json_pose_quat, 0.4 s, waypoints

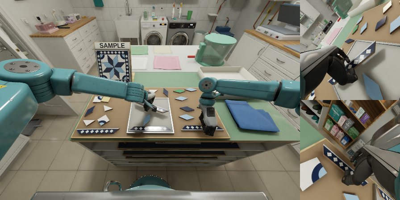R 380 -273 31, 0 0 -100, -100 0 0, 18, tips 17 24 107, 17 70 108, 6 44 74. L 501 2 51, 0 1 -100, -91 42 0, 12, tips 18 -28 106, 18 -66 107, 6 -45 63. Base. Head 0 49. Camera 147 0 510, 66 0 -75, 0 -100 0
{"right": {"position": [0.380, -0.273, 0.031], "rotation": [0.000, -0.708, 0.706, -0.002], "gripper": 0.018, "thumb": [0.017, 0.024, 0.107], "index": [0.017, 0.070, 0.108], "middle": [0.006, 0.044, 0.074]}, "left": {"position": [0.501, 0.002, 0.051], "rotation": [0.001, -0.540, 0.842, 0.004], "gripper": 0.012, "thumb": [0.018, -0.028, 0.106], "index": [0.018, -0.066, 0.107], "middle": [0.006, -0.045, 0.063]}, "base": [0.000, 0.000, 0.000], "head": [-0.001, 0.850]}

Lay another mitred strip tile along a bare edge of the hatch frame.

{"right": {"position": [0.380, -0.272, 0.031], "rotation": [0.000, -0.705, 0.709, -0.001], "gripper": 0.019, "thumb": [0.017, 0.023, 0.106]}, "left": {"position": [0.487, -0.045, 0.052], "rotation": [-0.003, -0.312, 0.950, 0.003], "gripper": 0.000, "thumb": [0.018, -0.039, 0.102], "index": [0.020, -0.056, 0.103], "middle": [0.006, -0.044, 0.063]}, "head": [-0.004, 0.850]}
